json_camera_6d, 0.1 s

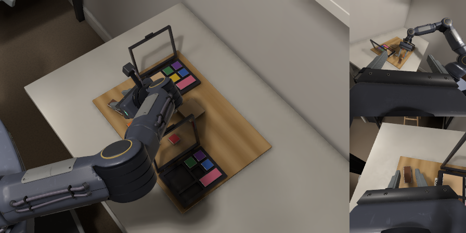R -152 -47 1245, -57 1 82, 59 -69 42, 40. L -364 -309 1096, 82 58 -2, -43 59 -68, 110. Base. Camera 1110, 3 -51 -86
{"right": {"position": [-0.152, -0.047, 1.245], "rotation": [-0.566, -0.728, -0.387, 0.591, -0.686, 0.424], "gripper": 0.040}, "left": {"position": [-0.364, -0.309, 1.096], "rotation": [0.382, -0.568, -0.729, -0.435, 0.586, -0.684], "gripper": 0.110}, "base": [0.000, 0.000, 0.000]}

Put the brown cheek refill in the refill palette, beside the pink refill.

{"right": {"position": [-0.153, -0.045, 1.248], "rotation": [-0.566, -0.728, -0.387, 0.591, -0.686, 0.424], "gripper": 0.040}, "left": {"position": [-0.364, -0.309, 1.096], "rotation": [0.382, -0.567, -0.730, -0.435, 0.587, -0.683], "gripper": 0.110}, "base": [0.000, 0.000, 0.000]}
